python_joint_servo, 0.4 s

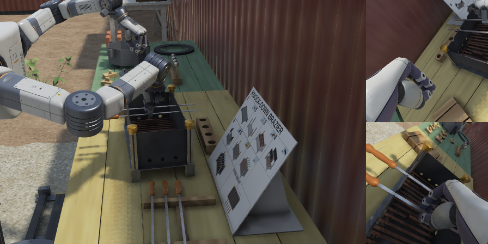R joints 76 29 -72 85 101 -72 -41, 552 -27 160, -1 0 -100, -5 100 0, 5, tips 15 36 125, 24 57 126, 7 56 126, -10 42 58, -22 41 52. L joints 119 73 -103 112 93 -64 16, 520 302 293, 0 0 -100, -91 42 0, 0, tips 13 -43 121, 23 -49 125, 5 -50 125, -10 -42 60, -21 -40 55. Torso joints 655. Base. Camera 501 -1454 732, 11 91 -39, 99 -12 -2
right.servo_j([1.325, 0.503, -1.259, 1.484, 1.762, -1.249, -0.721])
right.gripper.move(0.005)
right.move_thumb(0.015, 0.036, 0.125)
right.move_index(0.024, 0.057, 0.126)
right.move_middle(0.007, 0.056, 0.126)
right.move_ring(-0.010, 0.042, 0.058)
right.move_little(-0.022, 0.041, 0.052)
left.servo_j([2.069, 1.273, -1.800, 1.957, 1.631, -1.117, 0.278])
left.gripper.move(0.000)
left.move_thumb(0.013, -0.043, 0.121)
left.move_index(0.023, -0.049, 0.125)
left.move_middle(0.005, -0.050, 0.125)
left.move_ring(-0.010, -0.042, 0.060)
left.move_little(-0.021, -0.040, 0.055)
torso.move(0.655)
base.move(0.000, 0.000, 0.000)

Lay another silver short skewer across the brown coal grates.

right.servo_j([1.326, 0.502, -1.258, 1.483, 1.762, -1.250, -0.721])
right.gripper.move(0.023)
right.move_thumb(0.015, 0.028, 0.125)
right.move_index(0.024, 0.065, 0.125)
right.move_middle(0.007, 0.065, 0.126)
right.move_ring(-0.010, 0.041, 0.062)
right.move_little(-0.022, 0.041, 0.055)
left.move_thumb(0.014, -0.042, 0.121)
left.move_middle(0.005, -0.049, 0.125)
left.move_little(-0.021, -0.040, 0.054)
